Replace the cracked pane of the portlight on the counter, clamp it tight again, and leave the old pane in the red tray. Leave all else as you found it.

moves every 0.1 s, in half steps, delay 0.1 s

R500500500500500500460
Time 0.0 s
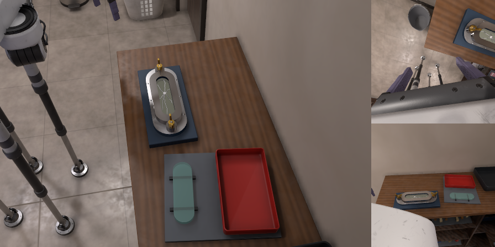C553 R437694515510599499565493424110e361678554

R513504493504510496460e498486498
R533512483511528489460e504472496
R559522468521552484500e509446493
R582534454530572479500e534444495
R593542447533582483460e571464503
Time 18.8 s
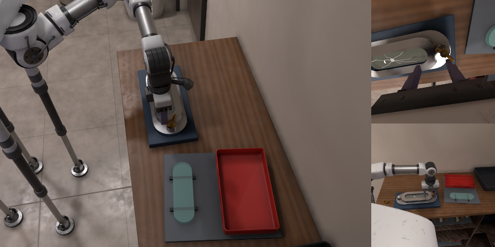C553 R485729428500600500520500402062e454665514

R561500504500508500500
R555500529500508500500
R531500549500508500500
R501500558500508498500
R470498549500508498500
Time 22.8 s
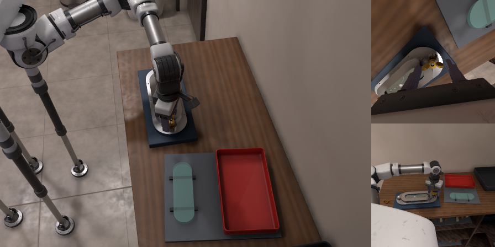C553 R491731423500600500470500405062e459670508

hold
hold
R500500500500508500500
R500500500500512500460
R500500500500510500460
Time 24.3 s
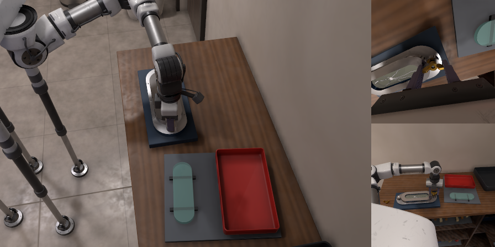C553 R492731423500600500506500400047e459669507

R500496500500424500500
R500496500500450500500
R500496500
hold
hold
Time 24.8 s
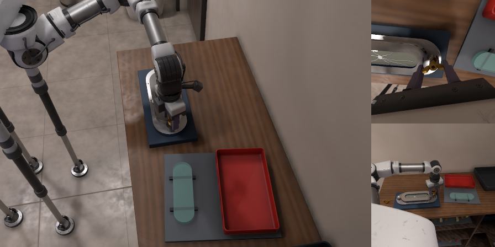C553 R492730423500600500547500412047e458665507

hold
R502480500
R504462500
R518458498500506500500
R540470494500512500500
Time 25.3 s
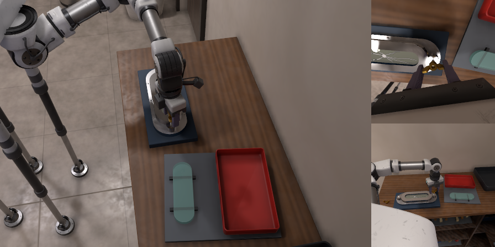C553 R492725423500600500546500411047e458664507

R571486487500522500500
R595500483500530500500
R603510482500532500500
R595518485500530498500
R569536489500522498500
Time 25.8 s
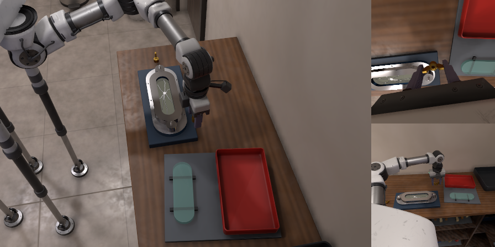C553 R512723420499600500526500403047e463666497

R544552494500514498500
R520570498
R506580499
R500574500
R500558500
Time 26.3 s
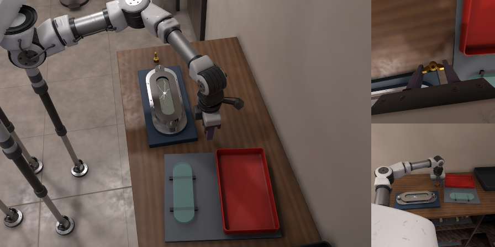C553 R520739418500600500518500402047e467675491

R500538500
R498526500500500500517
hold
R500504500
hold
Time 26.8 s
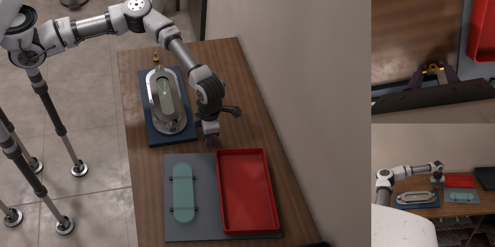C553 R520747418500600500518500402052e468680491

hold
hold
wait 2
R500476500
R500448500
R500414500
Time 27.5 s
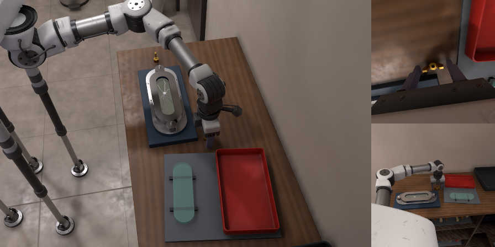C553 R520744418500600500518500402064e467679491

R496398504500504500540
R485408515498520498540
R471434531494540499540e477480554
R451466553487566495540e466504592
R434486570483588494540e451522619
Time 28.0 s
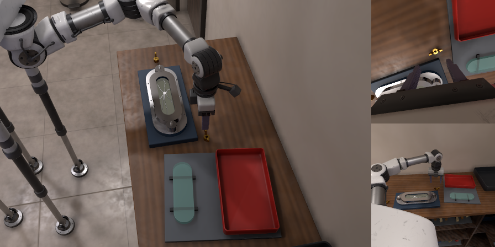C553 R517724421501600498504498400065e464669496

R425498579483600490531e438534628
R423500582485602485500e429542621
R421502582484602481500e418550616
R423502580484600479500e412560607
R429504573486592479500e412560591
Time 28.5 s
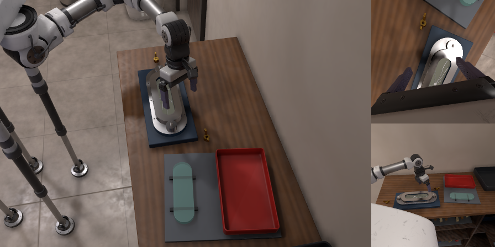C553 R497722443505598480422491438110e448678527

R440510564490578479500e422564570
R460520542493552487500e446550543
R480530520495526494500
R494524505
R498508500500502500500
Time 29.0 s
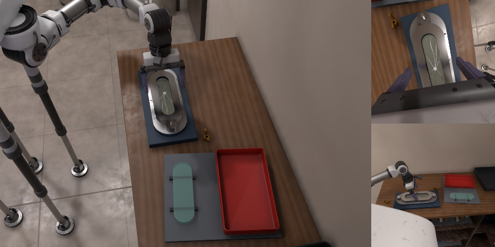C553 R486727455505595470401500483110e431691542

hold
hold
hold
R502522500
R502540500
